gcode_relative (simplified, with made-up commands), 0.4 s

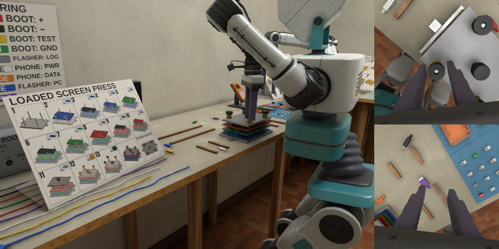R 341 -303 146, 0 0 -100, -78 -63 0, 40. L 285 48 103, 0 0 -100, 66 -75 0, 38. Base. Camera -136 1072 390, 56 -78 -28, -82 -58 -1

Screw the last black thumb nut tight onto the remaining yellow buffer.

T2 G91 G1 X0.5 Y-0.2 Z0.8 A0.0 B0.0 C-11.1 S20.3
